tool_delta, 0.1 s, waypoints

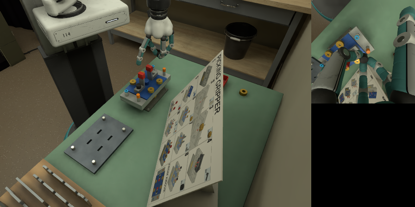R 5 478 714, 0 100 0, 82 1 -58, 13, tips 0 -14 146, 100 -32 140, 9 13 146, -8 11 146, -90 -29 145. Base. Camera 636, -1 73 68, 100 2 0

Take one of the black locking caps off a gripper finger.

R499500500499499500487t500516491i500500500m492488492r507491494l500500500 B500500500
